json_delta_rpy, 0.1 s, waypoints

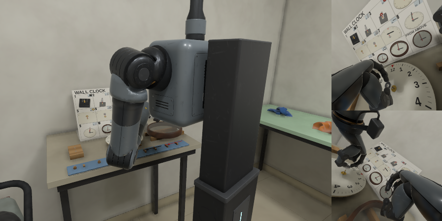R 490 -178 107, 41 12 -91, 87 25 42, 8, tips 17 29 108, 25 63 108, 6 44 75, -13 40 66. L 508 3 66, 1 0 -100, -99 -16 -1, 6, tips 17 -29 108, 25 -59 109, 6 -44 65, -13 -41 58. Base. Camera -386 535 483, 70 -66 -27, -68 -73 1

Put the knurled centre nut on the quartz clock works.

{"right": {"position": {"x": -0.5, "y": -0.5, "z": 0.3}, "thumb": {"thumb_x": 0.0, "thumb_y": -0.3, "thumb_z": -0.7}, "index": {"index_x": 0.4, "index_y": 0.1, "index_z": 0.1}, "middle": {"middle_x": 0.0, "middle_y": 0.0, "middle_z": 0.1}, "ring": {"ring_x": -0.1, "ring_y": 0.0, "ring_z": 0.1}}, "left": {"position": {"x": 0.4, "y": 0.7, "z": -17.4}, "rotation": {"roll": 0.1, "pitch": -0.1, "yaw": -0.2}, "grip": 0.00, "thumb": {"thumb_x": 0.8, "thumb_y": -3.1, "thumb_z": -1.4}, "index": {"index_x": 0.0, "index_y": 3.9, "index_z": -2.0}, "middle": {"middle_x": 0.0, "middle_y": 0.0, "middle_z": 0.8}, "ring": {"ring_x": 0.2, "ring_y": 0.5, "ring_z": 0.6}}}
